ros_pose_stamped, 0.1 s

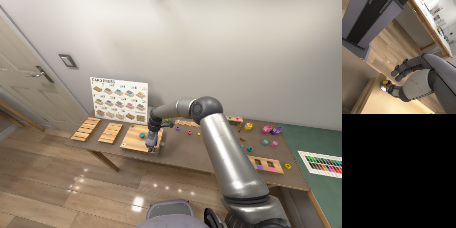R 420 61 887, 0 0 -100, -90 43 0, 16, tips 13 25 104, 20 54 106, 6 54 106, -8 34 55. Base. Head -5 49. Camera 130 -7 1493, 66 -6 -75, -9 -100 0
pose: {position: {x: 0.4195, y: 0.0614, z: 0.8873}, orientation: {x: -0.535, y: 0.845, z: 0.000, w: 0.002}}
gripper: {position: 0.0160}
thumb: {thumb_x: 0.0127, thumb_y: 0.0253, thumb_z: 0.1041}
index: {index_x: 0.0201, index_y: 0.0540, index_z: 0.1057}
middle: {middle_x: 0.0056, middle_y: 0.0538, middle_z: 0.1057}
ring: {ring_x: -0.0081, ring_y: 0.0336, ring_z: 0.0553}
base: {forward: 0.0000, left: 0.0000, turn_left: 0.000}
head: {pan: -0.088, tilt: 0.850}

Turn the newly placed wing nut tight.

pose: {position: {x: 0.4187, y: 0.0607, z: 0.8849}, orientation: {x: -0.607, y: 0.794, z: 0.000, w: -0.003}}
gripper: {position: 0.0159}
thumb: {thumb_x: 0.0128, thumb_y: 0.0249, thumb_z: 0.1042}
index: {index_x: 0.0201, index_y: 0.0529, index_z: 0.1051}
middle: {middle_x: 0.0055, middle_y: 0.0534, middle_z: 0.1059}
ring: {ring_x: -0.0081, ring_y: 0.0336, ring_z: 0.0547}
